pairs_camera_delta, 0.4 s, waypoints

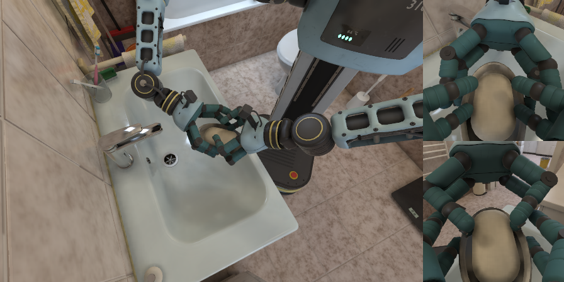R 26 -11 543, 83 56 7, -49 78 -39, 94, tips 19 -62 131, 19 48 132, -19 46 132, -19 -46 131. L 20 -17 538, -77 -3 64, 38 -83 42, 32, tips 19 26 114, 19 -23 113, -19 -30 116, -19 31 115. Camera 651, 1 -45 -89

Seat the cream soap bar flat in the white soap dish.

R: position x=+0 y=+0 z=+0 thumb thumb_x=+0 thumb_y=+1 thumb_z=+0 index index_x=+0 index_y=+0 index_z=+0 middle middle_x=+0 middle_y=-11 middle_z=+0 ring ring_x=+0 ring_y=+11 ring_z=+0 | L: position x=+1 y=+0 z=-2 rotation rx=+0.0 ry=-0.1 rz=+0.0 grip=+11 thumb thumb_x=+0 thumb_y=+7 thumb_z=+4 index index_x=+0 index_y=-8 index_z=+5 middle middle_x=+0 middle_y=+0 middle_z=+2 ring ring_x=+0 ring_y=-1 ring_z=+2
